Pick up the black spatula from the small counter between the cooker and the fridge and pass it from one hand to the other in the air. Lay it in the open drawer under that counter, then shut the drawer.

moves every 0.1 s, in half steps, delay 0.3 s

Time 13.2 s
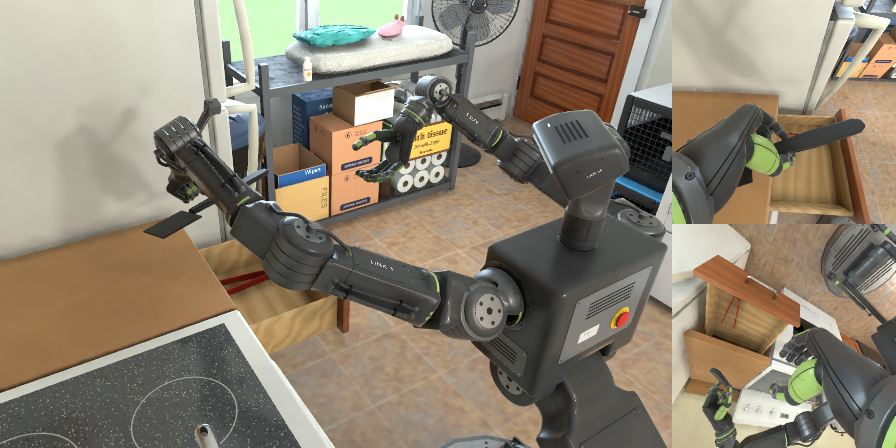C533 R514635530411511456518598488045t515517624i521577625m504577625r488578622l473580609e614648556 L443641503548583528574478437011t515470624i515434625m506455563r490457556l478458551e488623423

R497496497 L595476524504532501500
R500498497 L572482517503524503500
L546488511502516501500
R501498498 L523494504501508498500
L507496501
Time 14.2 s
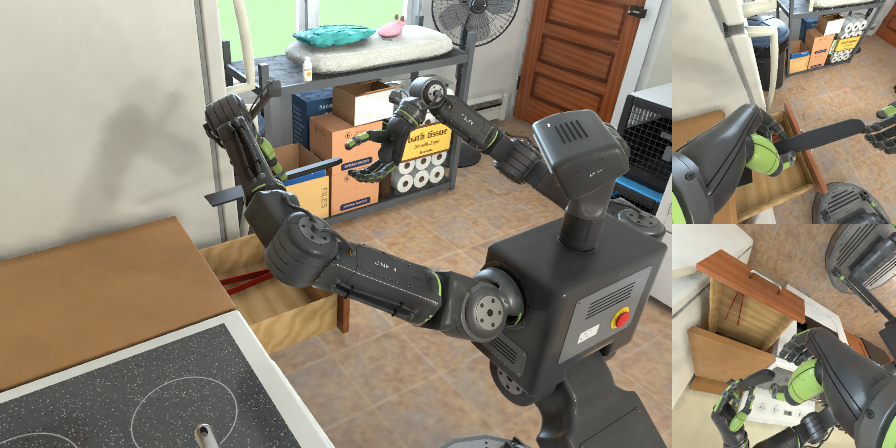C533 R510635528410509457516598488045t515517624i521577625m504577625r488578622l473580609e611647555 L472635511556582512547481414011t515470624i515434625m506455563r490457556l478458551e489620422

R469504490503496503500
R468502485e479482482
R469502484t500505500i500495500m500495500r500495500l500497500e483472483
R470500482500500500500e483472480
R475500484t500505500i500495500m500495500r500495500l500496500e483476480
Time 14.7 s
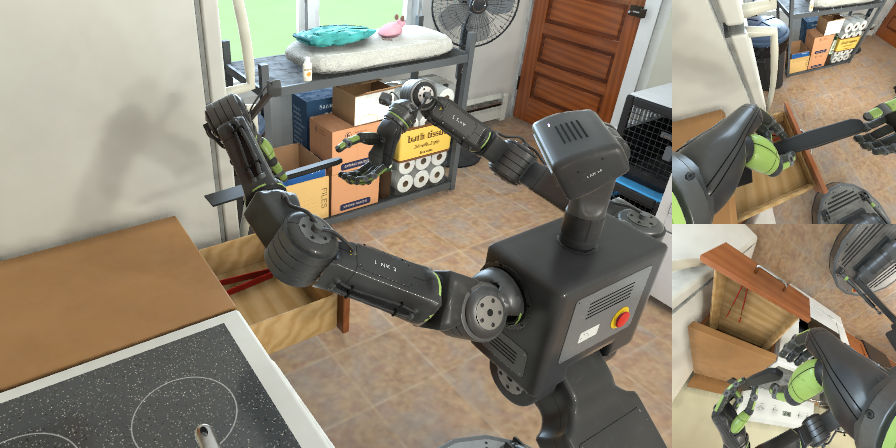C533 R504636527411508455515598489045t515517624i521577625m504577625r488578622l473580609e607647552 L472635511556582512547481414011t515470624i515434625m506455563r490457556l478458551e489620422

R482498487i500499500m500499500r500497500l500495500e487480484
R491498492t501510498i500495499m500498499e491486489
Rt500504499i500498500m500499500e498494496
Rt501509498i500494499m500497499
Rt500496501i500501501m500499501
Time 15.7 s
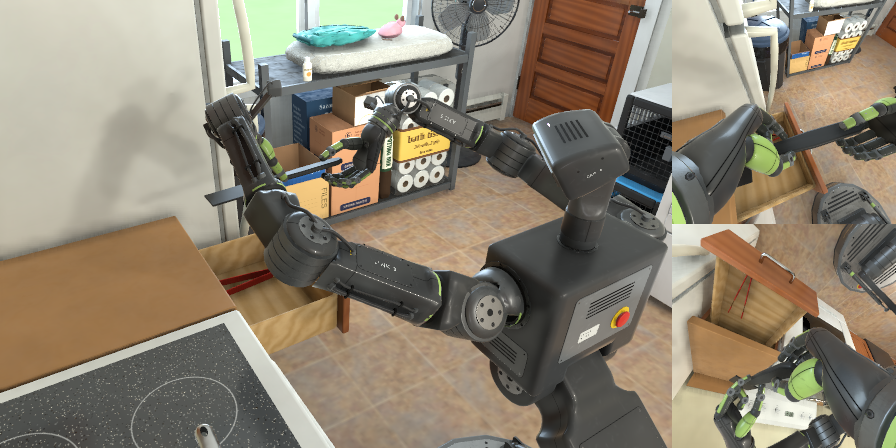C533 R496636523411508455515598489026t515527624i521567625m504568625r488568622l473571610e603639547 L472635511556582512547481414011t515470624i515434625m506455563r490457556l478458551e489620422

Rt500503500i500495500m500495500r500494500l500494500
Rt500503500i500496500m500496500r500494500l500494500
Rt500503500i500496500m500495500r500494500l500494500 Lt500487497
Rt500504500i500495500m500495500r500494500l500494500
Rt500504500m500495500r500495500l500494500
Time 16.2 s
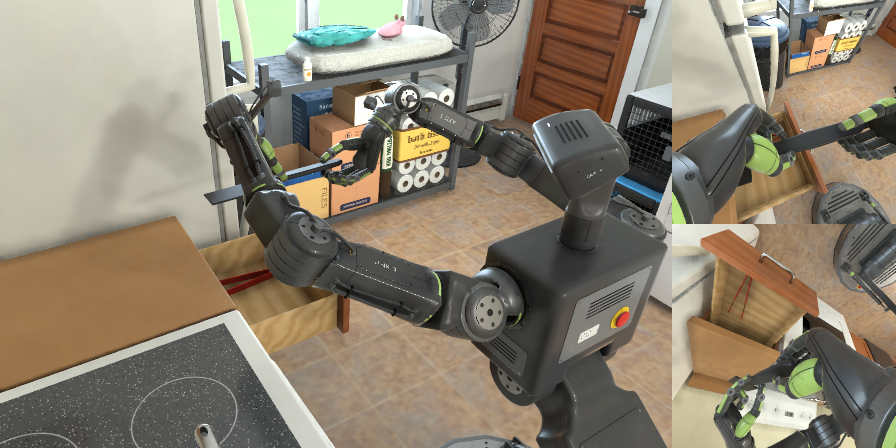C533 R496636523411509455515598489014t515532624i521560625m504561625r488559622l472563610e603639547 L472635511556582512547481414011t515470624i515434625m506455563r490457556l478458551e489620422

Rt500499500i500499500m500495500l500495500
Rt501508498i500496499m500499499r500499499l500498500
Rt502517494i499492497m500498498
Rt503525490i499489495m500496497
Rt502522491m500494497
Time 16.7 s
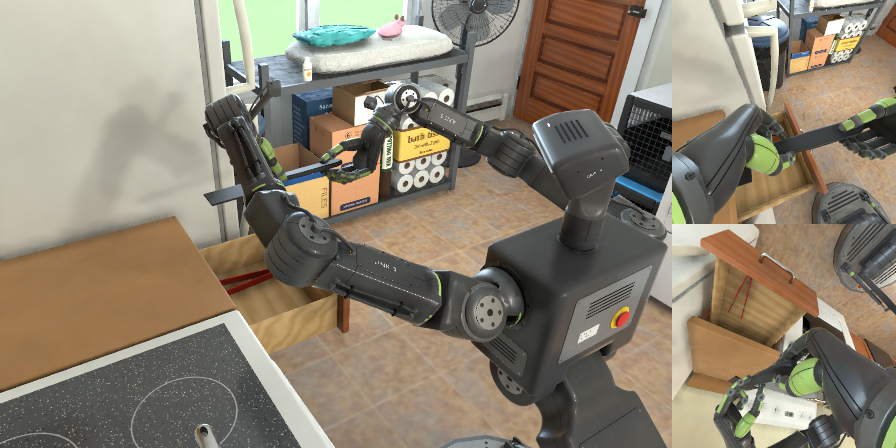C533 R496636523411509455515598489009t515532625i521556626m504556626r488551622l472554610e603639547 L472635511556582512547481414011t515470624i515434625m506455563r490457556l478458551e489620422

Rt502521492i499486495m501492497r500499500l500499500
hold
hold
hold
Lt501490497i502510498
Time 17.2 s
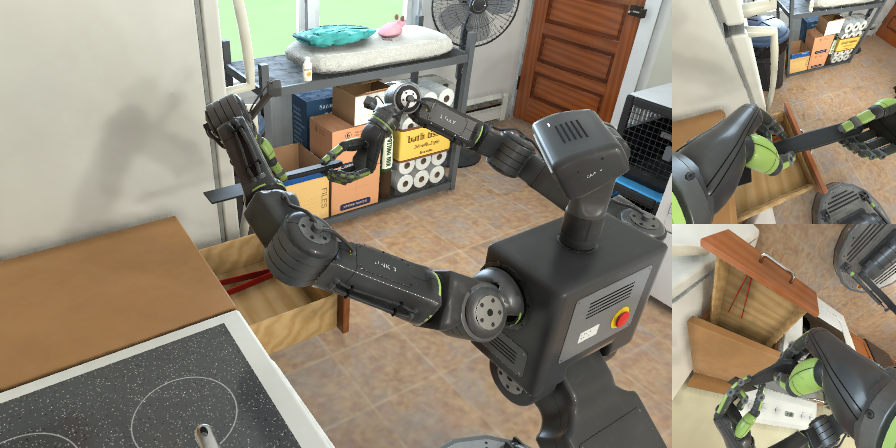C533 R496636523411509455515598489006t515536624i520557626m504557625r488551621l472553610e603639547 L472635511556582512547481414011t515470624i515434625m506455563r490457556l478458551e489620422

Lt500497499i501503499
Lt500501500i500499500
Lt500503500i500497500
Lt500505500i500495500
Lt500515500i500487500m500501505r500502503l501501504
Lt500513500i500491500m500502507r500501503l500501503
Lt500508500i500495500m500502507r500502506l501502506
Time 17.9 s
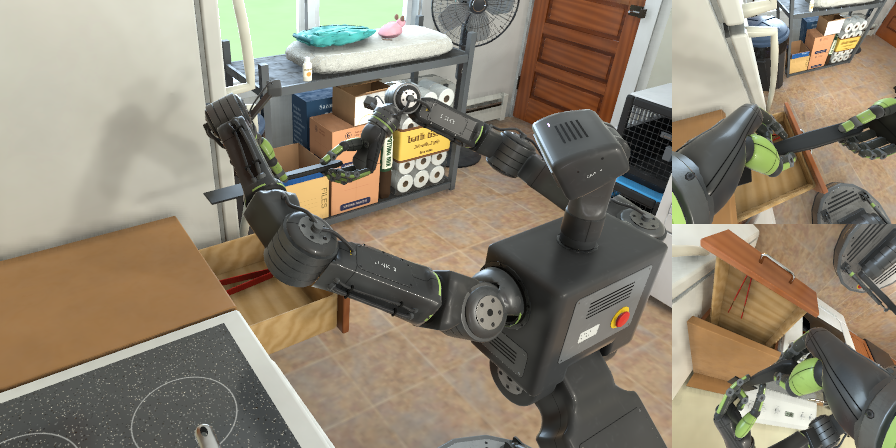C533 R496636523411509455515598489006t515536624i520556626m505557626r488551621l472553610e603639547 L472635511556582512547481414014t515472624i515431625m506455563r490457556l478458551e489620422

Lm500500506l500501503
Lm500499504r500500502l500500503
Lm500499503r500500502l500500502
L501492498r500500502
L498484499
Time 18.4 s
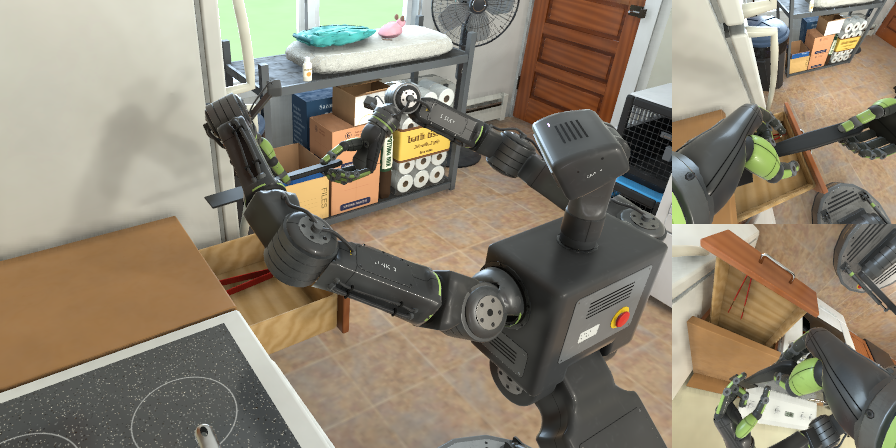C533 R496636523411509455515598489006t515536624i520556626m505557626r488551621l472553610e603639547 L472635511556582512547481414031t515485624i515421625m506457572r490459562l478461557e489620422

R505502494501502498500 L493468499r500500502l501500501
R508510491503506497500e506490502 L487452502
R513524485505512491500e515478505 L486444504502502504500
R518534476507518485500e519468503 L490446505505504510500r500501501l500500501
R520540470509520484500e518454497 L505460510510506516500
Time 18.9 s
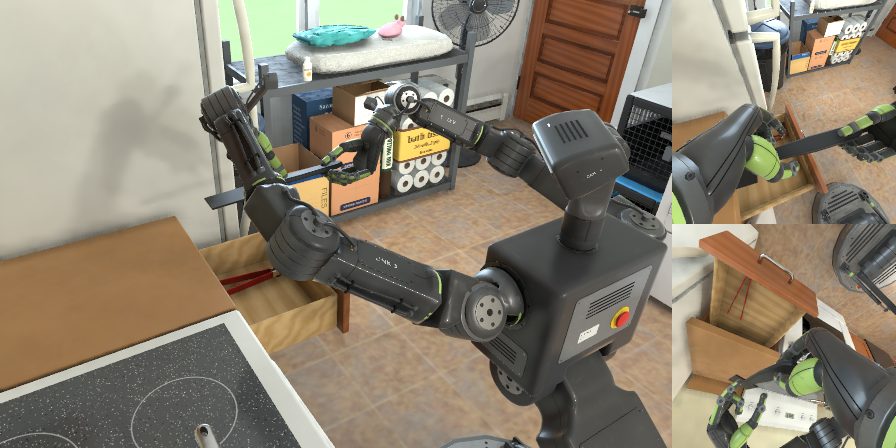C533 R496637522411510456516598490006t515536624i520556626m505557626r488550621l472553610e603639547 L470630511556582512547481414031t515485624i515421625m506456574r490459565l479461559e490619424

R519544469510520482500e512446486 L518480513515508523500t500494500i500506500
R520544470508520481500e505448478 L524492515518510528500t500488500i500512500
R520544470508520481500 L525494516519512530500t500488500i500511500
R519544472508522481500 L528494519519512530500t500489500i500511500
R519544472510522482500 L530494520518510528500t501500500i500501500
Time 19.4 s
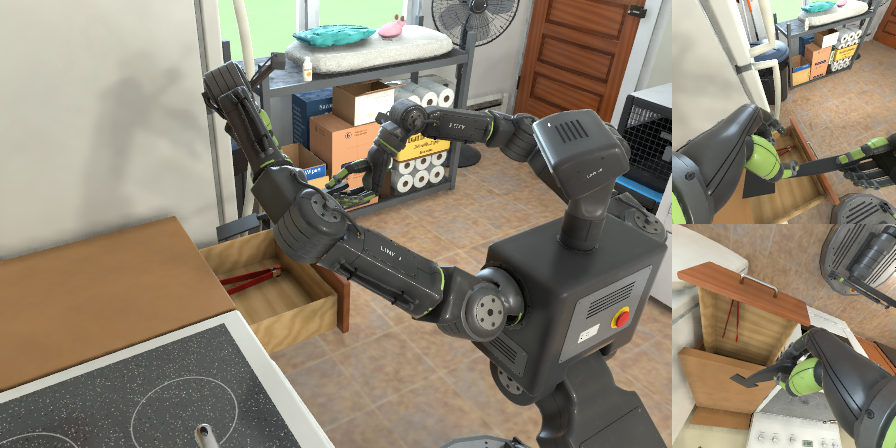C533 R500649517407526474528596493006t515536624i520556626m505557626r488550621l472553610e608629547 L470620514544588517544495410027t515482624i515424625m506456574r490460566l479461560e493614428

R518544470510520482500 L528494519518510528500t501496499i501506499m500500499r500500499l500500499
R518540473509518484500 L528494516519512530500t500496500i500504500m500500501r500499500l501500500
R514528480506514487500 L528496516519512530500t500497500i500503500
R508516488504508493500e484504489 L528496519519510530500t500497501i500502501m500500501
R504504495 L528496519518510528500t500497499i500504499m500500499
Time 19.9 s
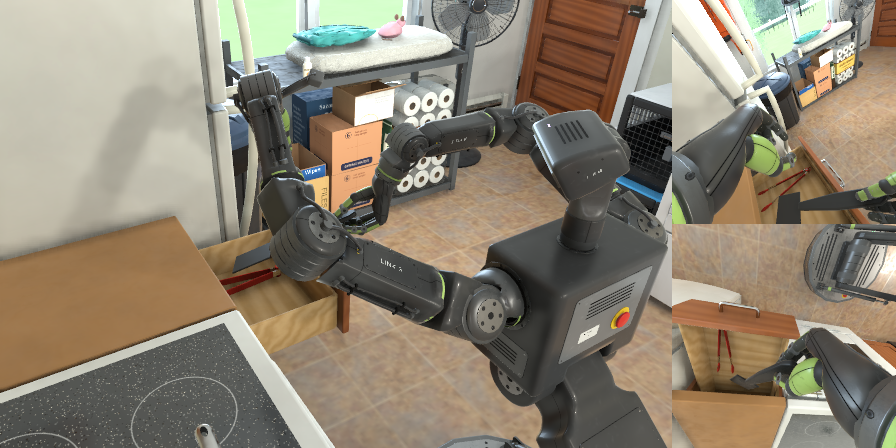C533 R505663510410543496543590493006t515536624i520556626m505557625r488550621l472553610e606620540 L476620520521593529531522407010t515471624i516436625m506456574r490460566l479461559e492616420

R504500498 L528498519518512528500t499500500i500501500m499500500
R503498500500500500500 L527498518519512530500t499500500
L527496515519512530500t500501501
L527498515518512528500
L525498516518510526500
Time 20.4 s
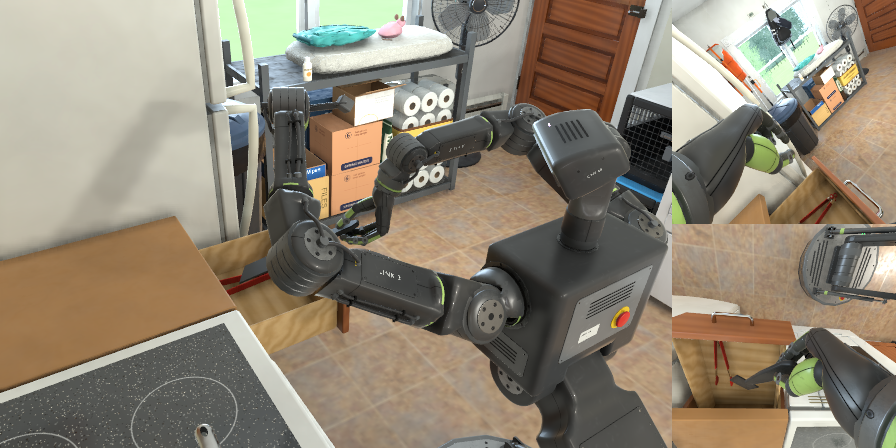C533 R506666508412548501547588493006t515536624i520556626m505557625r488550621l472553610e603620537 L482619525498590544511544411004t515467624i516440625m506457574r490459566l479461560e491619415

L521498513513508519500m501500500
L513498506508504512500
L507498501503502505500
hold
hold
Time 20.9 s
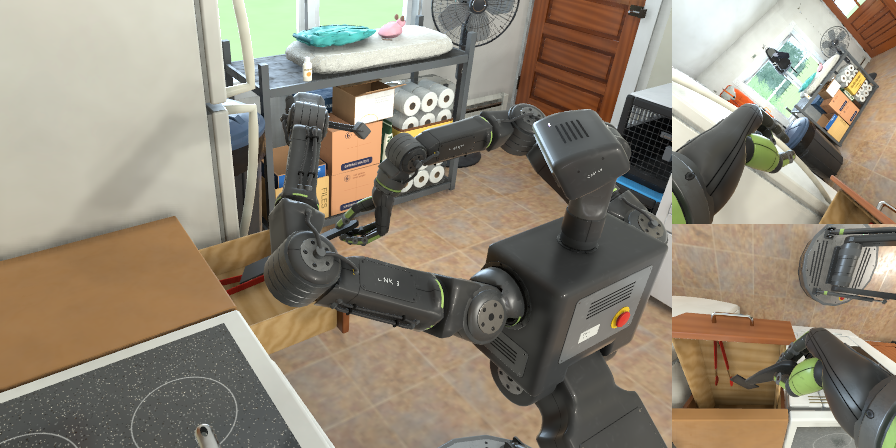C533 R506666508412548501548588493006t515536624i520556626m505557625r488550621l472553610e603620537 L487619530483580558492557418005t515468625i516439625m506456575r490459566l479461560e490622413

hold
R500508497500500497500 L504498501
R495520496498500493500
R485540495498500487500 L503498500
R478554495497498485500e453556484
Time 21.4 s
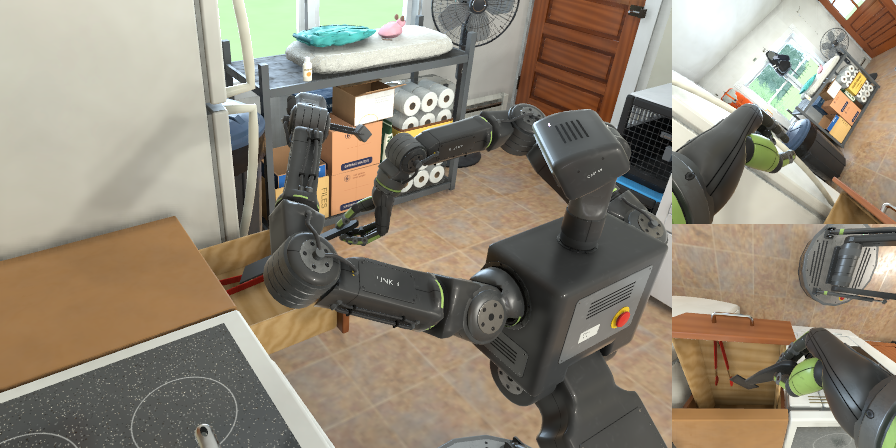C533 R506666508412548502548588493006t515536624i520556626m505557625r488550621l472553610e603620537 L487619530483579559491558419005t515468625i516439625m507456575r490459566l479461560e490622412

R477558493496498483500t502520493i500486494m500492496e453560481
R481550494495502485500e461542475
R485532495489506491500e473532482
R488516495483512498500t502521492i500488495m500493497
R490504497477516502500
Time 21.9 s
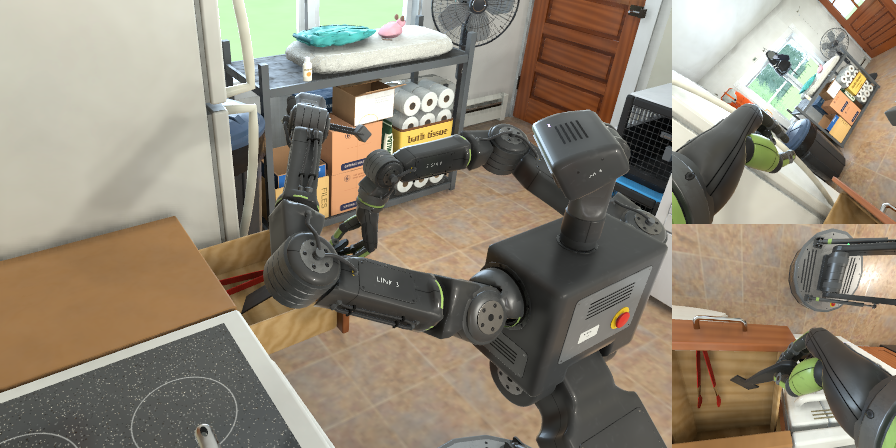C533 R501680507420560499560580491006t515535624i521556626m504556625r488550621l472553610e594630533 L487619530483579558491558419005t515468625i516439625m507456575r490459566l479461560e490623413

R490500497472518502500
R489500498471520504500i498490496
R487500497471520504500
R487500497469520502500
R489500498469518502500i499488495m500492496
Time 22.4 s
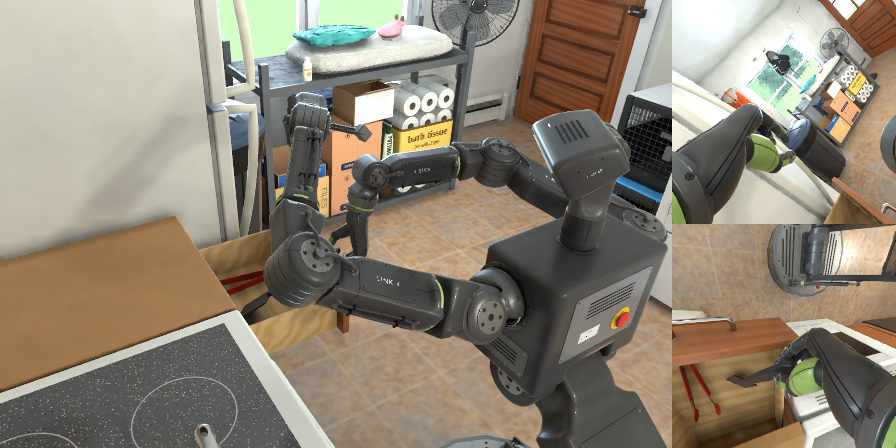C533 R497684506420561497558575467006t515535624i523555625m504557626r488550621l472553610e590637532 L487619530483579558491558419005t515468625i516439625m507456575r490459566l479461560e490622413

R489502498469518502500e499522507
R486504498471518504500e502524507
R486506498471518504500e498526506
R486508498469518502500e496532505
R483510498469518502500
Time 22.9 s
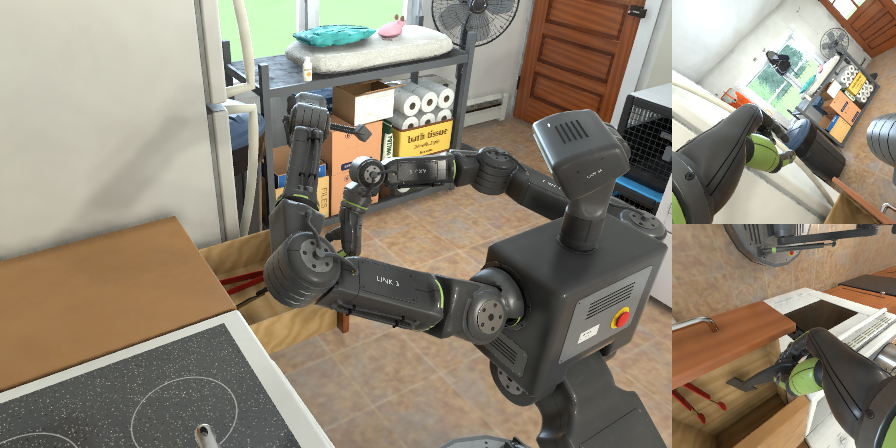C533 R492685505418557495547562437006t515535624i522556625m503557625r488550621l472553610e591644535 L487619530483579558491558419005t515468625i516439625m507456575r490459566l479461560e490622413

R483514498467518501500
R483516498469516500500
R480518499470516501500
R480520499470516501500
R480522499472516499500
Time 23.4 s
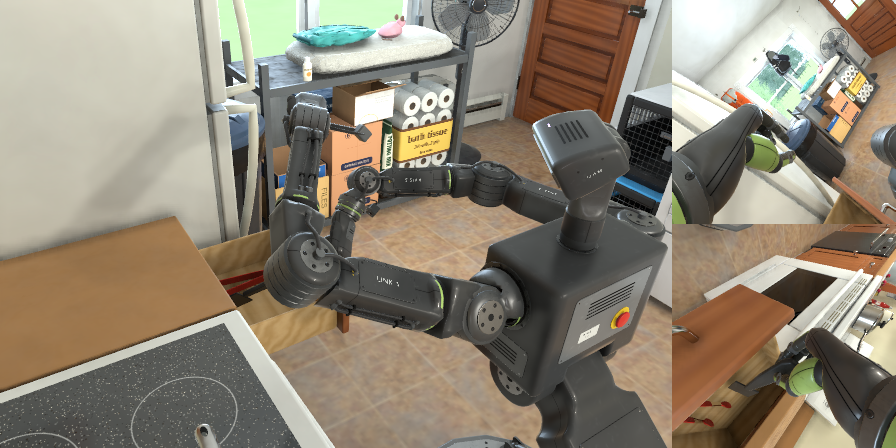C533 R487689505416554493533540414006t515536624i522556626m503556625r488550621l472553610e591653537 L487619530483579558491558419005t515468625i516439625m507456575r490459566l479461560e490622413

R482522500477514499500
R483520501480510499500
R489514501486506501500
R496508499492504501500t502516495i499490497m501495498
Rt501505499i500497499m500498500
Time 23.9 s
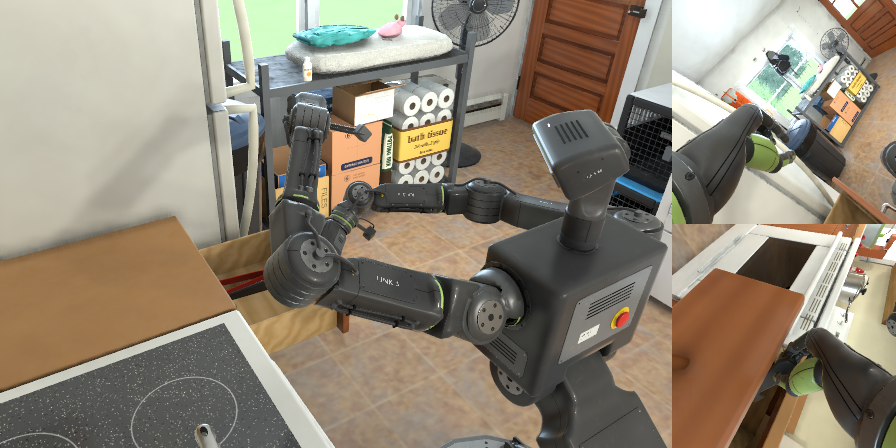C533 R480695505415552491520516403005t515536624i522556626m503556625r488550621l472553610e589664534 L487619530483579558491558419005t515468625i516439625m507456575r490459566l479461560e490622413

Rt500499500i500501500m500501500r500501500l500501500
R503498500t500497500i500503500m500503500r500504500l500504500
Rt500495499i500505499m500505499r500506500l500506500
Rt500484499i500515499m500515499r500520501l500519500
Rt500484500i499518500m500515500r500523501l500521500
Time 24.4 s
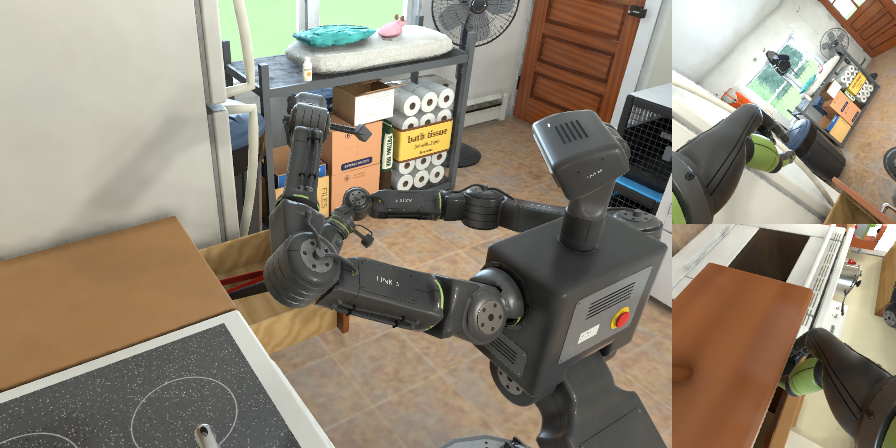C533 R479697505415552490518511402009t515534625i522558626m503557625r488551621l472553610e588667532 L487619530483579558491558419005t515468625i516439625m507456575r490459566l479461560e490622413

Rt500489500i499513500m500513500
Rl501509499
hold
hold
hold
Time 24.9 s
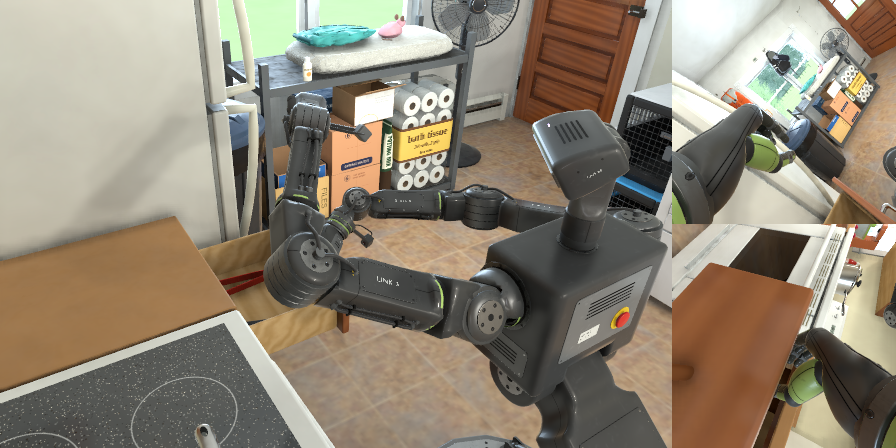C533 R479697505415552490518511402043t515518624i521576625m503575625r488576622l472576610e588667532 L487619530483579558491558419005t515468625i516439625m507456575r490459566l479461560e490622413

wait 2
R507490501
R515482505
R529466512e524472536
R544450516
R556438527
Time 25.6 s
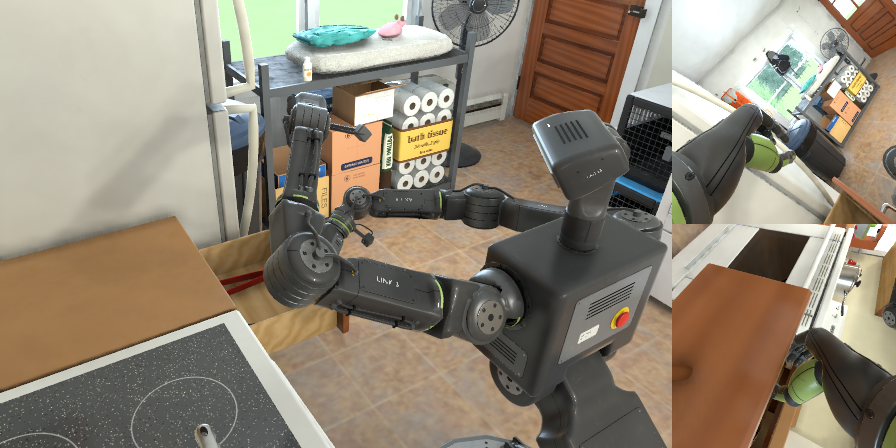C533 R480696505415552490518511402044t515517624i521576625m503576625r488577622l473579609e588667533 L487619530483579559491558419005t515468625i516439625m507456575r490459566l479461560e490622413

R564434536 L506498500
R569444551 L511510499495500503500
R572460564500500500500t500494500i500506500m501506500r500506500l500506500 L521526500489500507500
R575472572500502500500t500487500i500513500m501513500r500513500l500512499 L536550501481502513500
R579478570500506500500 L548572502473502516500
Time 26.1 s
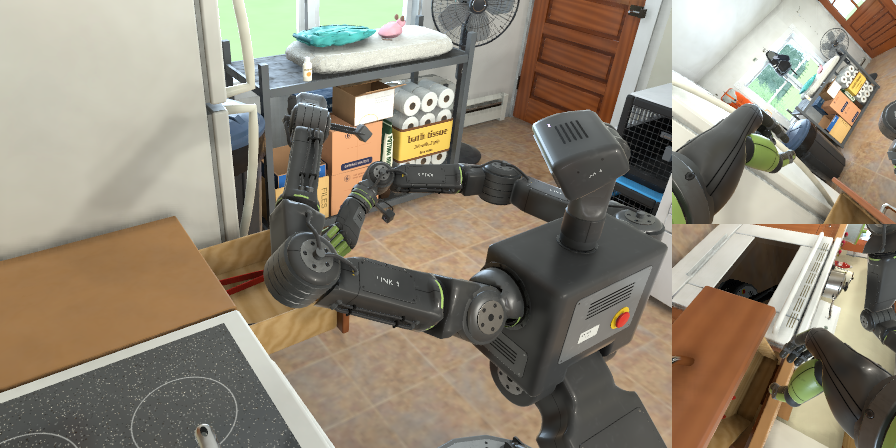C533 R493682513415552491517511402044t515517624i521576625m503576625r488577622l473579609e600658547 L488619530483579558491557419005t515468625i516439625m507456575r490459566l479461560e490622413

R587482561500510500500 L554584499470502517500e505482515
R595484552500514500500l500502500 L553588493470500517500e506482518
R597488549501518498500 L550590490469498518500e510474525
R597490549501518498500 L549590489469498518500
R596488548500518500500m500500501 L546592487469498518500
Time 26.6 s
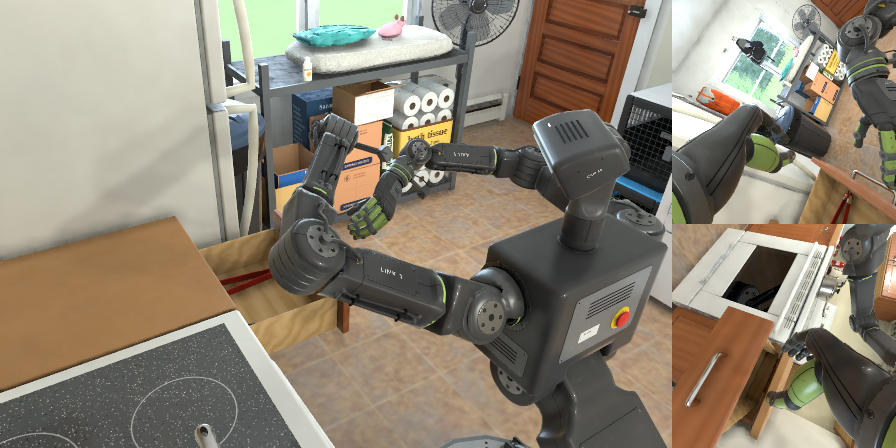C533 R515676531414551496511510401069t515505624i521589625m504589625r487589622l473591608e622655561 L498638530472587540483537408005t515468625i516439625m507456575r490459566l479461560e492619415

R596488548500518500500 L544594485470498519500
R597488549501518498500 L541594483470498519500
R597488549501518498500 L538592480470498519500e510482569
R594488547500518500500 L531588479472500518500e492512574
R589490544500516500500 L521586481474500515500e479534574
